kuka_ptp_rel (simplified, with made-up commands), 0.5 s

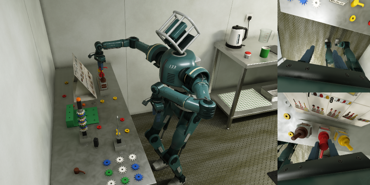R joints 43 89 -42 78 -92 91 158, 364 -620 197, 0 -1 -100, 18 -98 1, 29. L joints 100 58 -94 132 -84 90 -121, 330 201 227, 0 0 -100, -25 -97 0, 60. Torso joints 431. Base. Camera 982 1118 1157, -41 -72 -56, -87 50 0

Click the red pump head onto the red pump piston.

R: PTP_REL {A1 -0.96, A2 -0.82, A3 -0.73, A4 -0.95, A5 -0.18, A6 -1.40, A7 -0.20}
R: GRIP(17.9)
L: PTP_REL {A1 0.05, A2 -0.48, A3 0.02, A4 -0.28, A5 0.12, A6 0.12, A7 0.19}
